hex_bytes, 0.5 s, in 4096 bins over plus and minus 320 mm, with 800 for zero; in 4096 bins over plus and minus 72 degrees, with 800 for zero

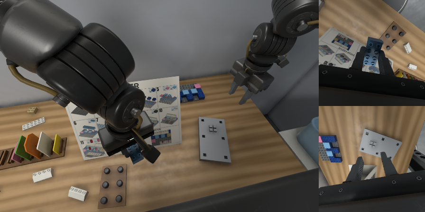R 275 404 361, 0 100 0, 42 0 -91, 42. L -71 403 165, 0 100 1, -87 0 -48, 31. Base. Head -12 52. Camera 645, 0 79 62, 100 0 0

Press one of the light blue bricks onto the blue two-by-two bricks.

8048077FC8008008009E37FF7FD7FE80280580EFF580380070E800800
